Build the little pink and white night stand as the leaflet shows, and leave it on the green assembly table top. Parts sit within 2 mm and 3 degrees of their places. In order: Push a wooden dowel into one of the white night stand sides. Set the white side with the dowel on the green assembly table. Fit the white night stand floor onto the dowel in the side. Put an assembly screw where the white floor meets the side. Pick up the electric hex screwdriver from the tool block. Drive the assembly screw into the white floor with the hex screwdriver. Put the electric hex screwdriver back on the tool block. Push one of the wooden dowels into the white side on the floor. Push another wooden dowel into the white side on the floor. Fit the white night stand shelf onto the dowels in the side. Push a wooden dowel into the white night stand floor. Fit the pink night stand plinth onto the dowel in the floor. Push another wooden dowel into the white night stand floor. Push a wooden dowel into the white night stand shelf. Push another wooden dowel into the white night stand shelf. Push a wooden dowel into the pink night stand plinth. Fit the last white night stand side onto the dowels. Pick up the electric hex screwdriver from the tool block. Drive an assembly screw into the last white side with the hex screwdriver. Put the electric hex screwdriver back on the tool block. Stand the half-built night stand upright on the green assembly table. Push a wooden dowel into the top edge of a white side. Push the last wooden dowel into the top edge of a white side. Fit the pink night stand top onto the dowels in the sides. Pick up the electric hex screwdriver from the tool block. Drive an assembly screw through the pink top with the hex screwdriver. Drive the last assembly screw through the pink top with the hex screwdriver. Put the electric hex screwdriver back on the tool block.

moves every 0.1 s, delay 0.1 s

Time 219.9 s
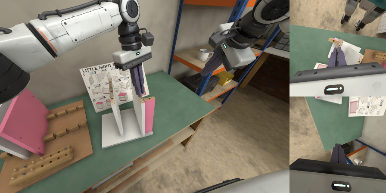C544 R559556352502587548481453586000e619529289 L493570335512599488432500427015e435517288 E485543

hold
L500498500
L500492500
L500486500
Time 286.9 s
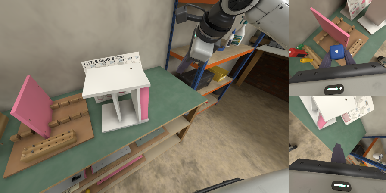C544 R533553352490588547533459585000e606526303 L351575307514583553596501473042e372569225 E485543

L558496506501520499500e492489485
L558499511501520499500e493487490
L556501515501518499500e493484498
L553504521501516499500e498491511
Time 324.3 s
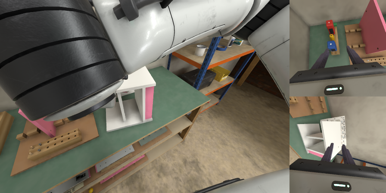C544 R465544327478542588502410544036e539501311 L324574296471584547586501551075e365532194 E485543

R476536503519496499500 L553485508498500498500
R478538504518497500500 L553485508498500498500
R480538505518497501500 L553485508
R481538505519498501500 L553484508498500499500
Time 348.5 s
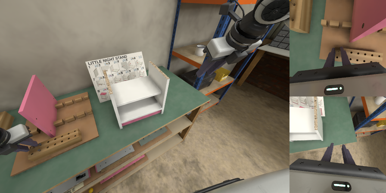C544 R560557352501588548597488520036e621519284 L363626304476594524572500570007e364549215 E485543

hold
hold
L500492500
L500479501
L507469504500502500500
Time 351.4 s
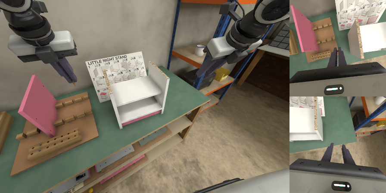C544 R560557352501588548597488520036e622519284 L426557341487594532592500539006e388521268 E485543

R501501501 L501501501 B511500465
R502501501 L502501501 B515499452
L502500501 B519499441
R501500500 B521499433
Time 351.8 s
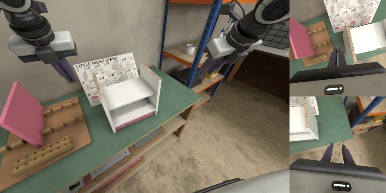C544 R560557352501588548597488520036e623519282 L426557341487594531592500539006e389521272 E485543

B522498429
B522498429
B522499431
B520499436
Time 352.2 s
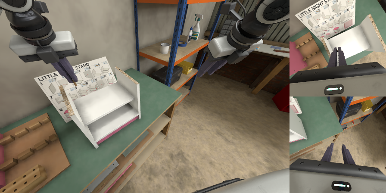C544 R560557352501588548597488520036e622519283 L427557341486594531592500539006e388521268 E485543

B517499445
B514499456
B510500469
R499500500 L499500499 B505500483
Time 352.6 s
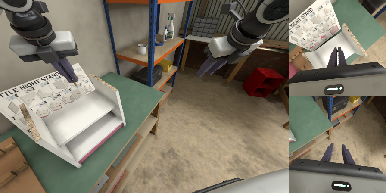C544 R560557352501588548597488520036e622519282 L427557341486594531592500539006e388521270 E485543

R498500500 L498500498
hold
hold
R500500500
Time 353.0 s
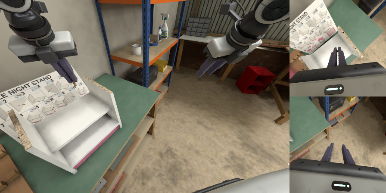C544 R560557352501588548597488520036e621519284 L426557340487594531592500539006e388521268 E485543

hold
hold
L500500522
L501500545
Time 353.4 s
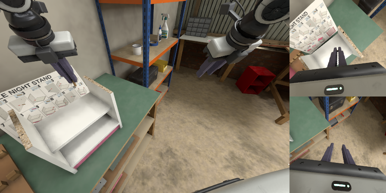C544 R560557352501588548597488520036e621519284 L426557341487594531592500539006e390521270 E485543

L502501554
L501502551
L500507535
L500513519502501500500
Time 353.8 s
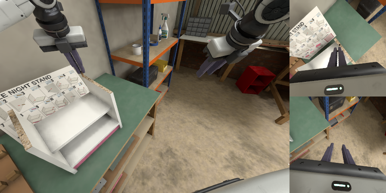C544 R560557352501588548597488520036e621519284 L427558363487595530592500539006e404520280 E485543

L500511509
L500505503
L501501501
hold
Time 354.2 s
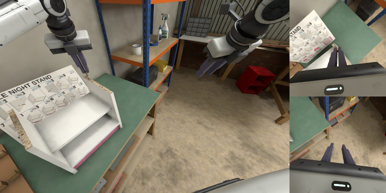C544 R560557352501588548597488520036e621519284 L427562366487594532592500539006e404522280 E485543

hold
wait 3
L500499499
hold
L500500499
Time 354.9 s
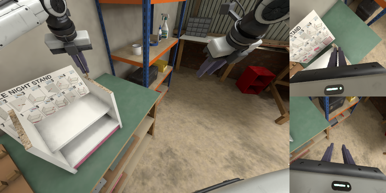C544 R560557352501588548597488520036e621519284 L427562366487594532592500538006e404522280 E485543

hold
hold
L499505500499500500500
L498510500498500501500
L499510500
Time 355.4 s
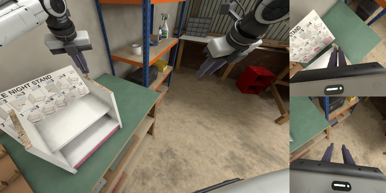C544 R560557352501588548597488520036e621519284 L426564366487594530592501538006e405523280 E485543

L500508500500500500500
L500509500
L500511500e497502499
L500512500
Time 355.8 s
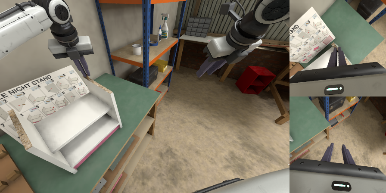C544 R560557352501588548597488520036e621519284 L426567366487594531592500538006e403524280 E485543

L500514500
L500514500
hold
hold
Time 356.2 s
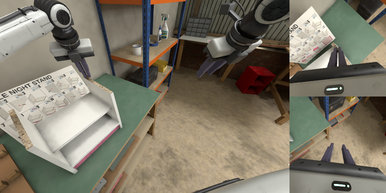C543 R560557352501587548597488520036e621519284 L426568366486594532592500539006e403524280 E485543

hold
L500506499
L500502499498500499510
L500501499
hold
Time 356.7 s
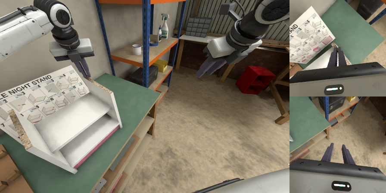C544 R560557352501588548597488520036e621519284 L426568366487594531592500539006e403524280 E485543

hold
hold
hold
L500498500
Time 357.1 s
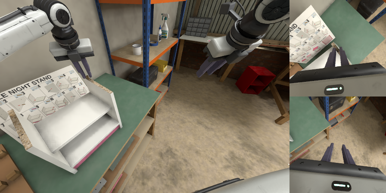C544 R560557352501588548597488520036e621519284 L426568366487594530592500539016e403524280 E485543

L500492500
L500486501
L500489501
hold
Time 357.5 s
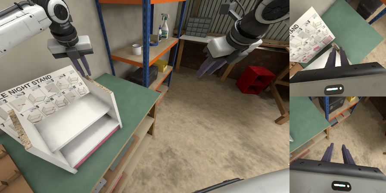C544 R560557352501588548597488520036e621519284 L426564366487594530592500539016e404522280 E485543

hold
L500500500500500501484
hold
hold
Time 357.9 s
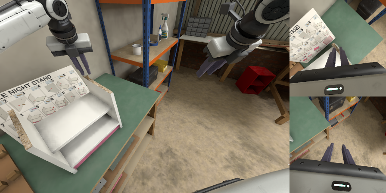C544 R560557352501588548597488520036e621519284 L426564366487594530592501539016e405522280 E485543

hold
hold
hold
L500501500
L500507500
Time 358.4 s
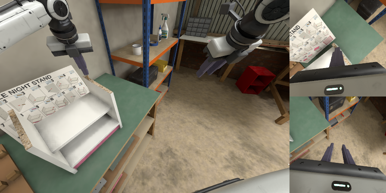C544 R560557352501588548597488520036e621519284 L426564366486594530592501539000e405522280 E485543

L500513500
L500515500
L500519500
L500525500
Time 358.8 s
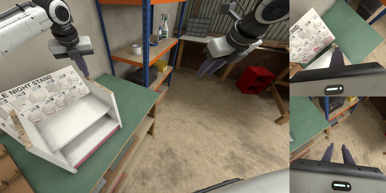C543 R560557352501587548597488520036e621519284 L426567366486594532592501539000e403524281 E485543

L500530500
L500534499
L499537499
L500536500
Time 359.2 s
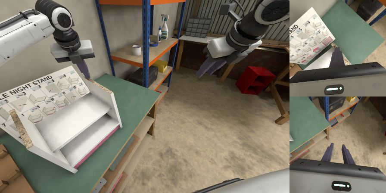C543 R559557352501587549597488520036e621519285 L426569367486593534592500539000e401526281 E485543

hold
hold
hold
L499517500
L498500500495500498536e504493501
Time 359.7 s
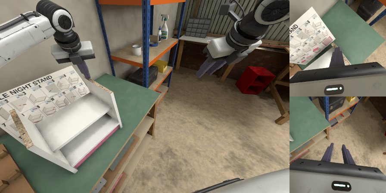C543 R560557352501587549597488520036e621519285 L426569367486593534592500539000e402526281 E485543

L491486499497499499500
L481475496501499500500
L470477491503499501500
L458487489503498501500
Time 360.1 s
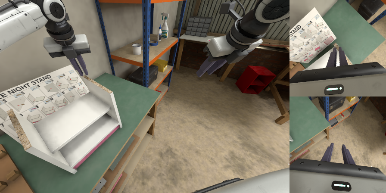C544 R560556352501588548597488520036e621519284 L421562364486594532592501539032e399522277 E485543

L453492489503498501500
L454493489503498502500
L455492489503498502500e476498478
L457492489503498501500
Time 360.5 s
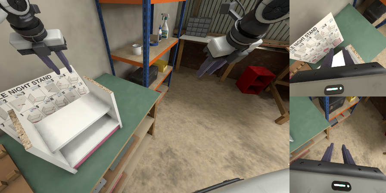C544 R560557352501588548597488520036e621519284 L401558359483592536591501542036e387522268 E485543

L473495493
hold
L500501501
hold
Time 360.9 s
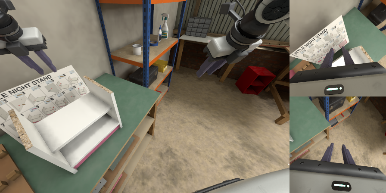C544 R560557352501588548597488520036e621519284 L392556357482591538590500543036e384522264 E485543

B500500501
B497500508
B493500521
L499500498 B489500535
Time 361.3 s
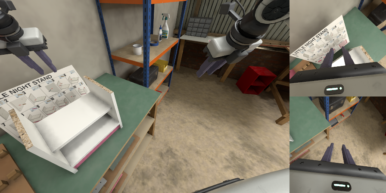C544 R560557352501588548597488520036e621519284 L392557357482591537590501543036e383522262 E485543

R498499499 B485499548
R498500500 B482499559
L500500499 B480499566
R500500500 B478499570
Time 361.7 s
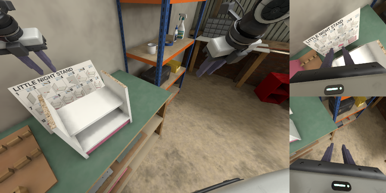C544 R559557352501588548597488520036e620519286 L391557357482591537590500543036e382522260 E485543

L499500499500499501500 B478498572
B478498570
L501499501500500500500 B480499564
B483499556
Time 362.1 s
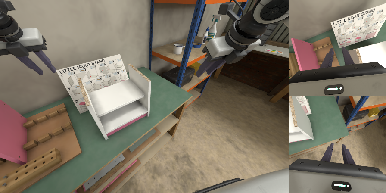C544 R559557352501588548597488520036e620518286 L391557356481591537590501544036e383522260 E485543

B487499545
L502501501 B490500532
R502501500 B494500518
L501501501
